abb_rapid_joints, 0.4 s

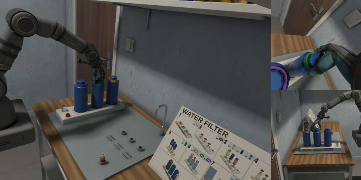R joints 4 22 10 98 25 29 -45, 559 93 216, 0 0 -100, 86 50 0, 68, tips 12 -1 105, 20 79 106, 6 80 106. Torso joints 573. Base. Camera 66 -805 608, 61 69 -39, 78 -62 12
MoveAbsJ [4.3,21.6,9.8,97.8,25.1,29.3,-45.0], vmax, fine, tool0;
g_MoveTo 67.6;
Set_thumb [12.4,-1.0,104.8];
Set_index [19.9,78.7,105.7];
Set_middle [5.7,79.6,105.6];
Set_torso [573.0];
Set_base [0.0,0.0,0.0];

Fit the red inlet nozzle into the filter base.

MoveAbsJ [3.8,18.7,8.4,97.0,23.5,32.5,-41.9], vmax, fine, tool0;
g_MoveTo 63.5;
Set_thumb [12.4,3.3,104.8];
Set_index [19.9,75.6,105.7];
Set_middle [5.7,74.8,105.6];
Set_base [-0.1,0.1,0.0];
